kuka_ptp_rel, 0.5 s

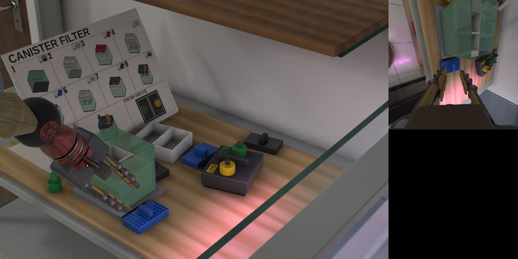R joints -6 -32 24 131 0 20 -94, 454 49 959, 59 7 -80, 79 16 59, 36. Torso joints 25. Base. Camera -44 -833 1681, 53 69 -50, 79 -61 0

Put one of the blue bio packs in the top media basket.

PTP_REL {A1 0.22, A2 6.80, A3 -1.32, A4 -6.15, A5 0.49, A6 9.21, A7 -1.11}
